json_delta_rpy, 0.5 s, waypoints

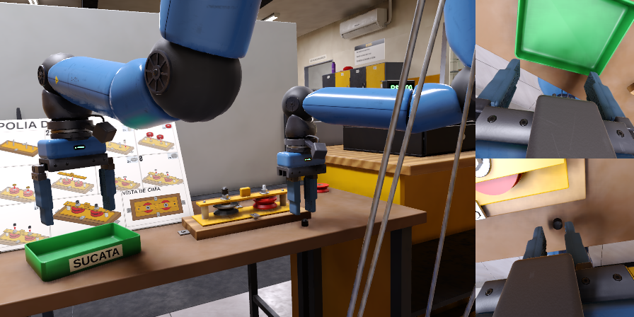R 347 -176 43, 0 0 -100, -40 -92 0, 29. L 536 222 102, 0 0 -100, 0 -100 0, 94. Base. Camera -65 460 245, 68 -72 -12, -73 -68 -5

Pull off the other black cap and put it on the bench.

{"right": {"position": {"x": 135.0, "y": 89.2, "z": 76.8}}, "left": {"position": {"x": 0.3, "y": 0.1, "z": -0.2}}, "base": {"forward": 0.2, "left": 0.1, "turn_left": 0.0}}
